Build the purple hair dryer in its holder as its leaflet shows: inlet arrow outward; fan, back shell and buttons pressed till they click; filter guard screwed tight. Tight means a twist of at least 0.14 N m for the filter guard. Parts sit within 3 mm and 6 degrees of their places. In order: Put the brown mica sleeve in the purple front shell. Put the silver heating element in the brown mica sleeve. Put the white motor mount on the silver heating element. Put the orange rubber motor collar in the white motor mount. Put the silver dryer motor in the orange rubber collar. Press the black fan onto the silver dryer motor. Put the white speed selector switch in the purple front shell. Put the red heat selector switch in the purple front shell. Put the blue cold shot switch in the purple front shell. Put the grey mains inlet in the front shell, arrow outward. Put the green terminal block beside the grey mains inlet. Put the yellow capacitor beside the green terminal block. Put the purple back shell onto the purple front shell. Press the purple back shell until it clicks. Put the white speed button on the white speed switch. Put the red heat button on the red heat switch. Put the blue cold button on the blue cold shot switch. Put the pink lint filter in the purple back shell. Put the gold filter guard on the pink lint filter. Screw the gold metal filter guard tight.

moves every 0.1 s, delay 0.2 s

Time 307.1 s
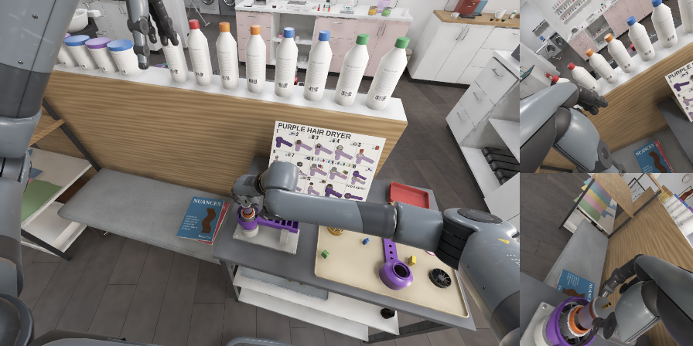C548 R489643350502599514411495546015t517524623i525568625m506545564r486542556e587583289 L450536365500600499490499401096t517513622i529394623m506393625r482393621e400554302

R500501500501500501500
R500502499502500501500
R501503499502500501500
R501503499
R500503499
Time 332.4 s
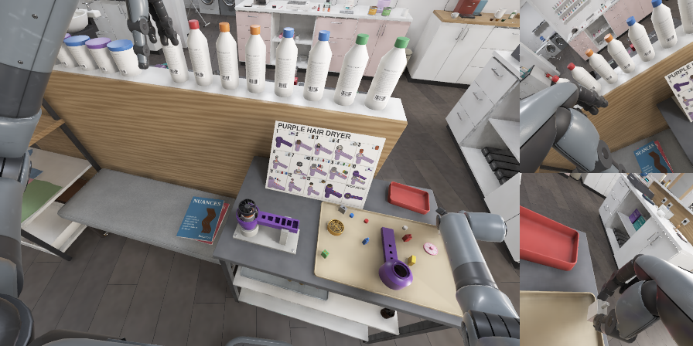C548 R668675342503600505578495563007t516530623i525563625m506545564r487542557e595606255 L450536365500600499490499401096t517513622i529394623m506393625r482393621e400554302

R467476500500498500500
R454480500500497500500
R447485500500496500500
R446489500500496501500
R445491501500497501500
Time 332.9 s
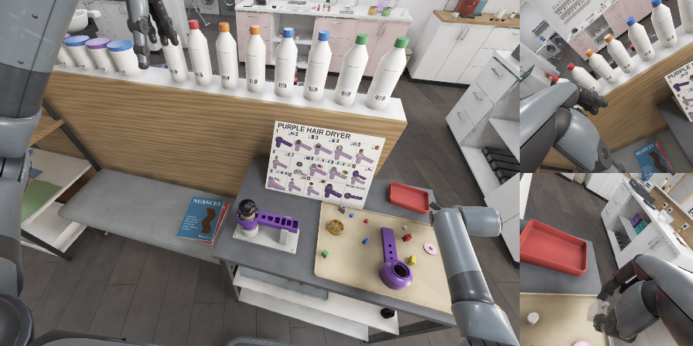C548 R652665343503600505575494565007t516530623i525563625m506545564r487542557e588613243 L450536365500600499490499401096t517513622i529394623m506393625r482393621e400554303

R446491501499497500500e482510486
R444491501499496500500e482508487
R445491500500496501500e481507489
R445491501500497501500
R446491500500497500500
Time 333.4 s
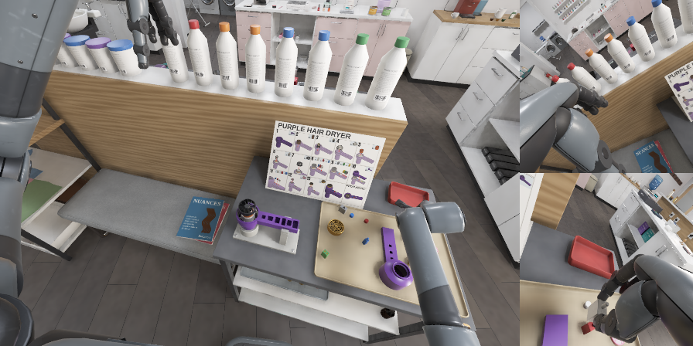C548 R623660343503600505571494570007t516530623i525563625m506545564r487542557e578619235 L450536365500600499490499401096t517513622i529394623m506393625r482393621e400554302

R445491501500497500500e482505494
R445491501500497501500e491503495
R446491501500496501500e495501497
R447491500499496500500e493501499
R447491500499497500500e498500502
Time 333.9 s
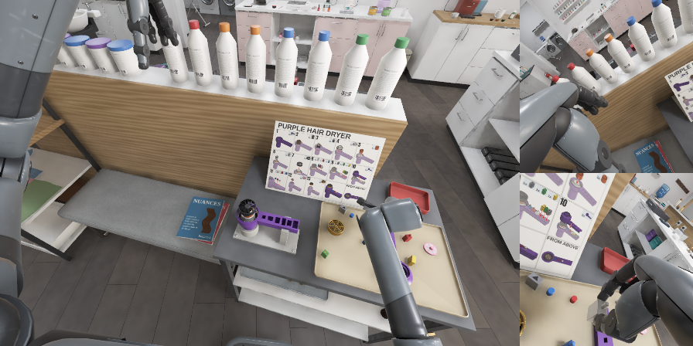C548 R593655343502600506567494574007t516530623i525563625m506545564r487542557e570621232 L450536365500600499490499401096t517513622i529394623m506393625r482393621e400554302

R445490501500497501500e497501504
R445491501500496501500e498501507
R446491501500496501500e498500510
R447490500500497500500e500499514
R446490500500497500500e497499517
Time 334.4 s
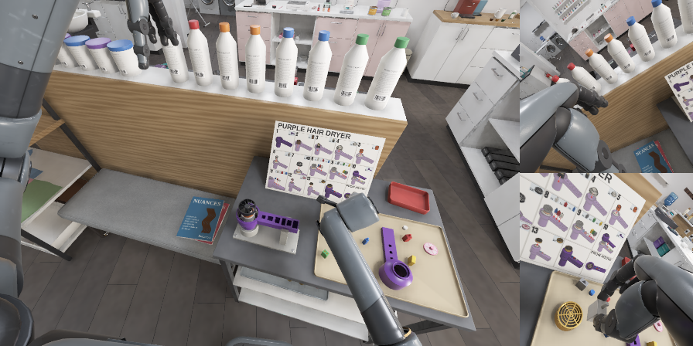C548 R567651343502600506563494578007t516530623i525563625m506545564r487542557e568621233 L450536365500600499490499401096t517513622i529394623m506393625r482393621e400554302

R446491500500496500500t503508498i499491497m500500499r500501499e496499521
R446491501499496501500e496497524
R446492501499497501500e496496528
R447495500500497501500e495494529
R452502500500497500500e497493528
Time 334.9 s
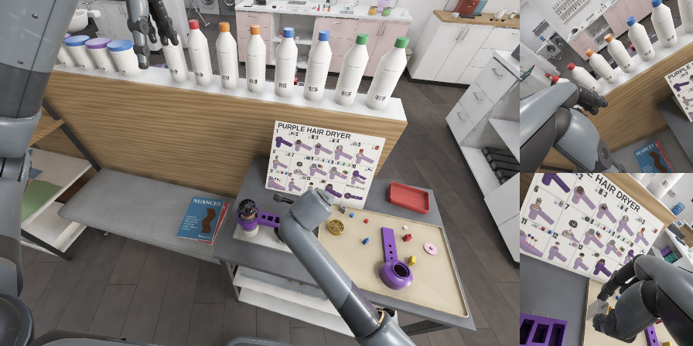C548 R538646343502600506558494582007t517530623i525563625m506545563r486543556e567620243 L450536365500600499490499401096t517513622i529394623m506393625r482393621e400554302

R460508500500497500500e498493525
R476515500e499496514
R490517500e499499503
R497511499
hold
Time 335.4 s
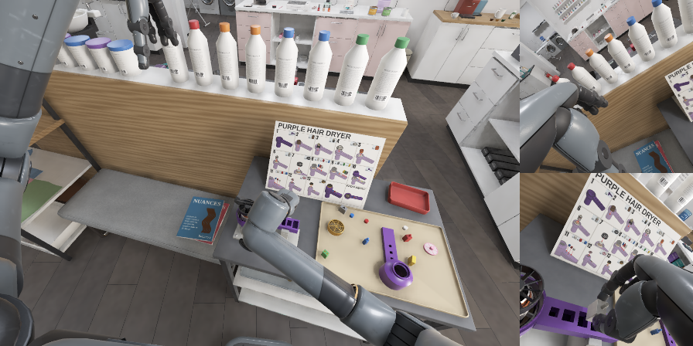C548 R516648343502600507554493584007t517530623i525563625m506545563r486543556e565617256 L450536365500600499490499401096t517513622i529394623m506393625r482393621e400555302

R500500500
hold
hold
R501500500500499500500
hold
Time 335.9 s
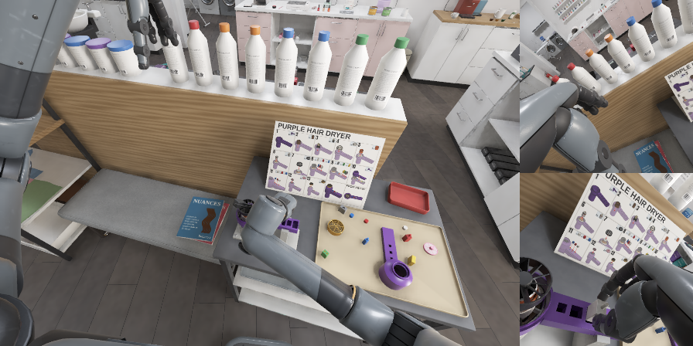C548 R515651343501600506554494584007t517530623i525563625m506545563r486543556e565617256 L450536365500600499490499401096t517513622i529394623m506393625r482393621e400555302

R502501500499499500500
R502501500499498500500
R501502500
R500503500
R500504500
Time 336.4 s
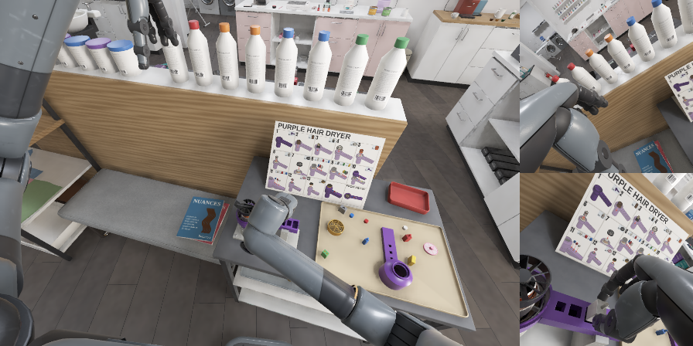C548 R515652343501600505552495585007t517530623i525563625m506545563r486543556e566617256 L450536365500600499490499401096t517513622i529394623m506393625r482393621e400555302

R500505500
R500508500
R500510500t501506499i500494498
R500509500t500502500i500498500
R500506500t500499500i500501500
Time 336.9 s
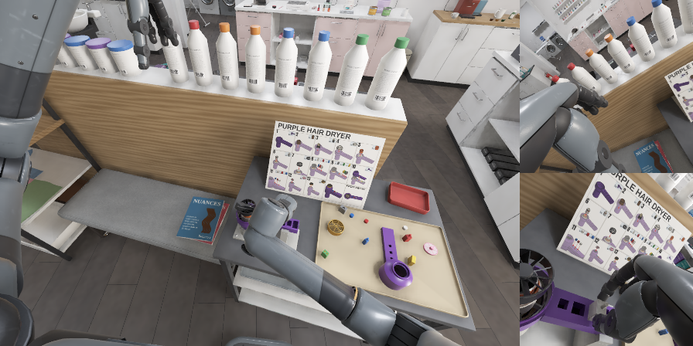C548 R515655343501600505552495585007t517530623i525563625m506545563r486543556e566617256 L450536365500600499490499401096t517513622i529394623m506393625r482393621e400555302

Ri500501500
Rt500498500i500502500
Rt500498500i500502500
Rt500497500i500503500
Rt500498500m500499502r500499502
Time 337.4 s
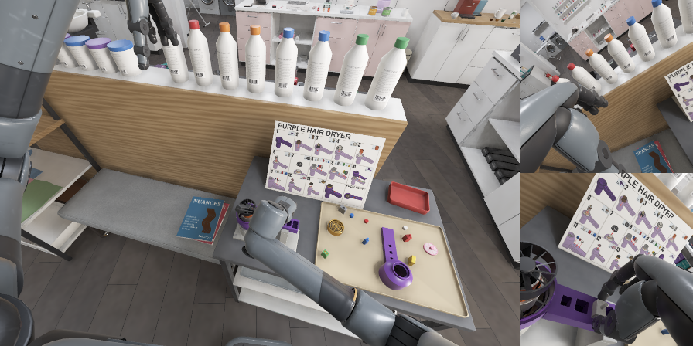C548 R515657343501600505552495585011t517527624i525565625m506545563r486543556e566618255 L450536365500600499490499401096t517513622i529394623m506393625r482393621e400555302

R501495500m500500506r500498506
R504484500m500501507r500497507
R513475501500499500500t500501500m500500506r500498506
R529476503500497500500m500500505r500500505e523497498
R543484505500496500500i500499500m500499505e532495494
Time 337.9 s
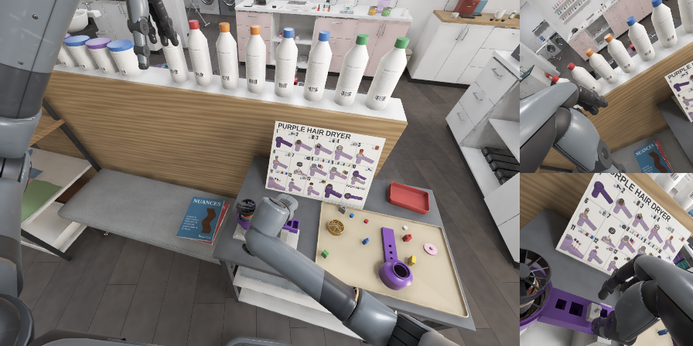C548 R516653343501600506551495586014t517525624i525567625m506545569r487540562e566618255 L450536365500600499490499401096t517513622i529394623m506393625r482393621e400555302

R552494508500496500500t500501500e534493490
R554502510500497500500t500502500i500498500r500500501e533492487
R553507510500497500500t500501500e531491487
R552509510500496500500e530490487
R552510509500496500500e528488486
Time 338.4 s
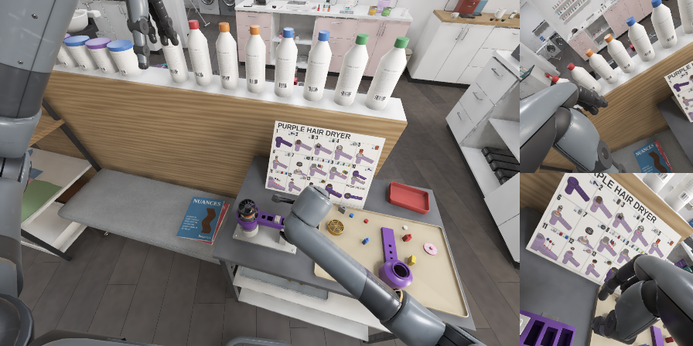C548 R541648347501600506546495589011t517527624i525566625m506544575r487540566e581615251 L450536365500600499490499401096t517513622i529394623m506393625r482393621e399554302

R553510507500496500500e527487486
R553511505500497500500e526487486
R554511503501497500500
R554511501501496500500
R553511498500496500500
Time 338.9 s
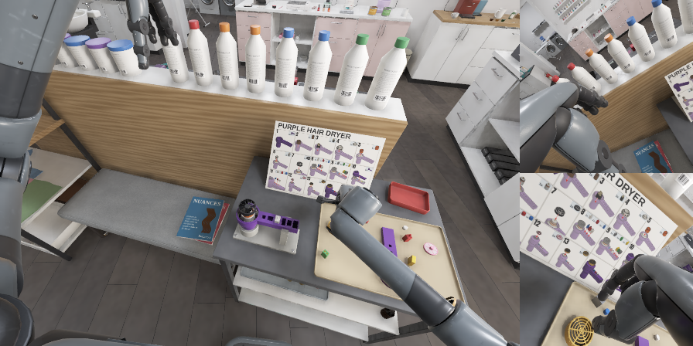C548 R569653351500600505540495592011t517527624i525565625m506544575r487540567e596608244 L450536365500600499490499401096t517513622i529394623m506393625r482393621e400554302

R553511495500496500500
R552511492500496500500e520482486
R552511490500497500500e519480486
R553511488500497500500e517481487
R552511487501496500500e516481488
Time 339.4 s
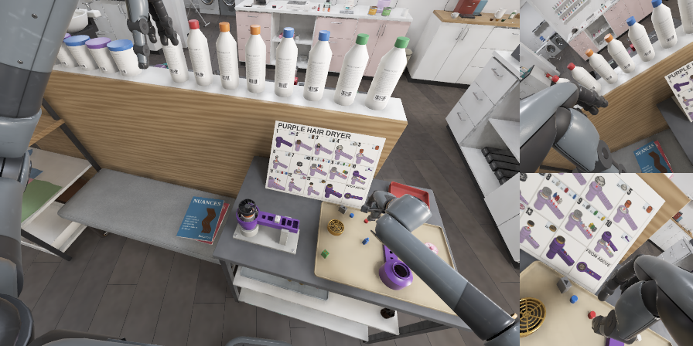C548 R600660349500600505532495595011t517527624i525565625m506544575r487540567e609598235 L450536365500600499490499401096t517513622i529394623m506393625r482393621e400555302

R550512486501496500500
R551513487500496500500
R548516488500497500500
R542519491500497500500
R532521494
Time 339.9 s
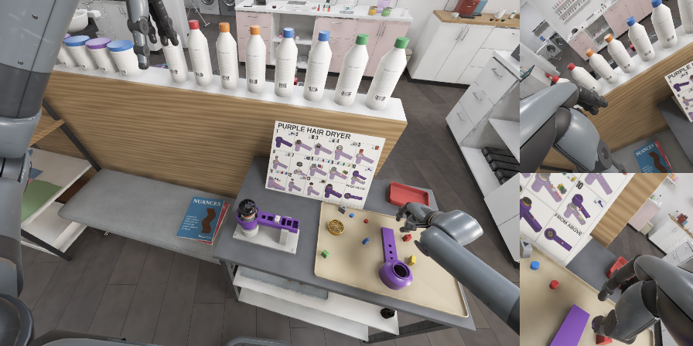C548 R625666343499600506526495597011t517527624i525565625m506544575r487540567e616590231 L450536365500600499490499401096t517513622i529394623m506393625r482393621e400555303

R520520498500499499500
R508517499500499499500
R502508499
R500502499
hold
